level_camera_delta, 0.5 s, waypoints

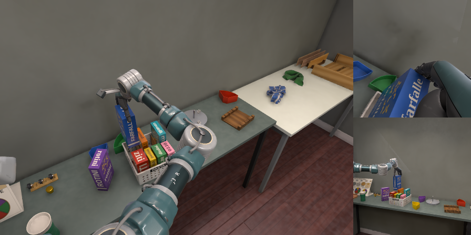R -231 581 723, -2 100 -2, -49 1 87, 96, tips 15 -13 122, 21 108 123, 4 106 125, -12 106 121, -27 100 105. Base. Camera 921, -1 65 76, 100 1 0

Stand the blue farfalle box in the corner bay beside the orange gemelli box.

R500553500500499500494t498524504i499485504m501489501r501492502l500501499 B500500500
